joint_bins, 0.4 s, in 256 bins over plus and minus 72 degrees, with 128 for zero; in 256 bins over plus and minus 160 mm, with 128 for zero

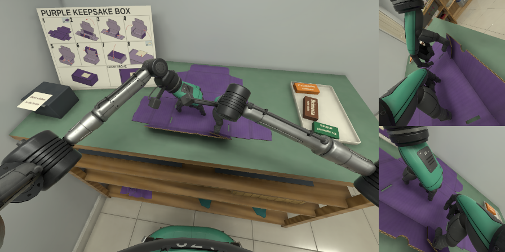R joints 51 35 -63 115 21 -91 72, 474 -71 36, 1 1 -100, 99 -14 1, 31, tips 16 15 108, 16 80 109, 6 43 75, -9 40 66, -21 39 60. L joints 51 21 -47 79 72 -73 -63, 533 18 15, 20 -2 -98, 10 99 0, 56, tips 8 1 124, 11 -94 126, 6 -45 63, -10 -43 56, -22 -41 51. Torso joints 274. Base. Head 3 47. Camera 114 4 471, 61 3 -79, 5 -100 0

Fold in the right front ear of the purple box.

136 133 132 133 135 131 118 86 128 128 128 128 128 128 128 128 128 128 128 128 128 128 128 128 128 128 128 128 128 128 108 128 128 128 128 128 128 128 128 128 128 128 128 128 128 128 127 128 128 128 128 128
